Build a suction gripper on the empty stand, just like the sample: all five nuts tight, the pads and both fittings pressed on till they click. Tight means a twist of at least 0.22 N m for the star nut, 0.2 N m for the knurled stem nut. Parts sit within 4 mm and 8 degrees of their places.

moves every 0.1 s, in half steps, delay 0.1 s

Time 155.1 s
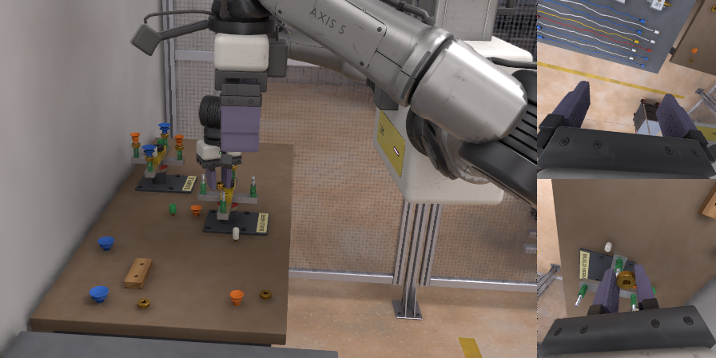C524 R476644568500600499412499453025e504568639 L494554405500600500497500600094e561542372

R508524520502458501500
R502524507500478500500
hold
R499500502
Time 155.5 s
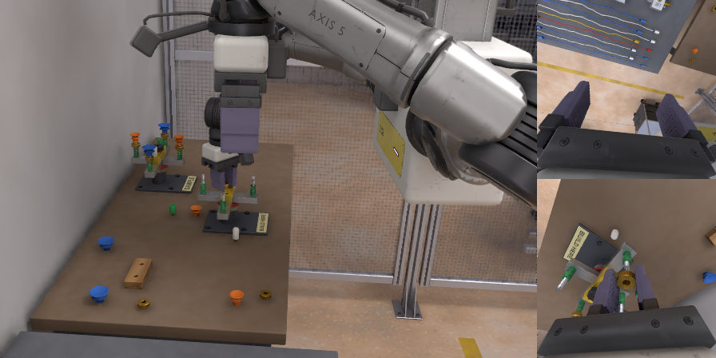C524 R479647573500600500431500427025e508569643 L494554405500600500496500600094e561542371

hold
R500502500
R500510500
R497518501
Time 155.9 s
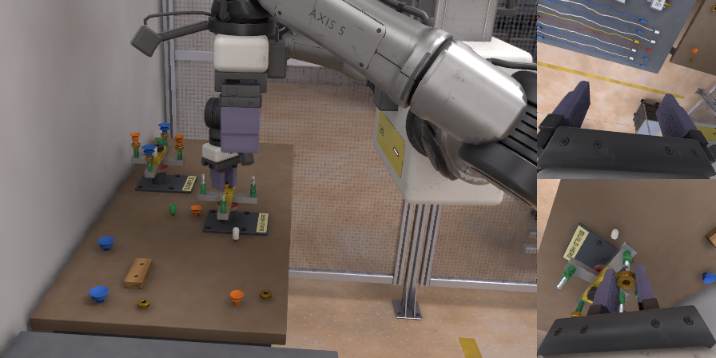C524 R479647574500600500431500427025e508570643 L494554405500600500497500600094e561542372

R498524499
R500526500
R500526500
R500520500500508500500
